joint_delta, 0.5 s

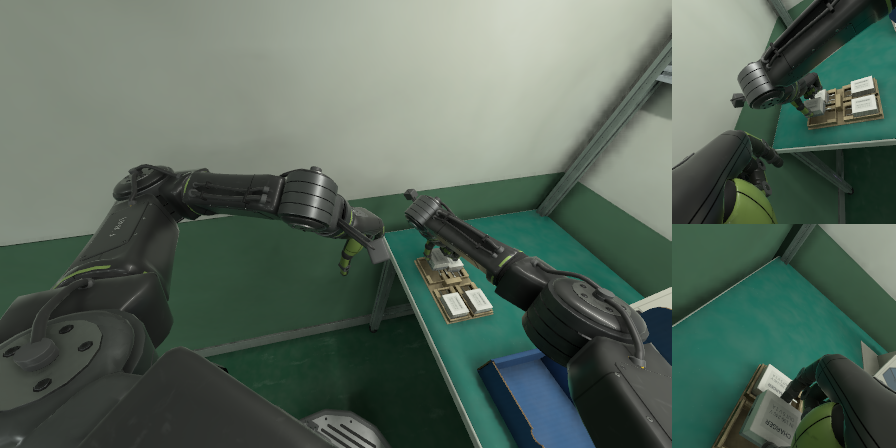R joints 73 -4 -90 48 41 -91 108, 609 -33 67, -1 0 -100, 61 -79 0, 27, tips 15 18 124, 15 74 125, 6 46 63, -11 43 56, -22 42 51. L joints 75 51 -69 139 57 -87 64, 385 126 233, 0 0 -100, -94 33 0, 54, tips 15 0 124, 15 -94 125, 6 -43 74, -10 -40 66, -22 -39 59. Torso joints 454. Base. Camera 97 38 626, 63 31 -71, 45 -89 0

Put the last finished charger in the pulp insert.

R476461488436482524497485t501511498i501489498m500500500r500500500l500500500 L500499500500500499500499t500501500i500500500m500500499r500499499l500499500 B500500500
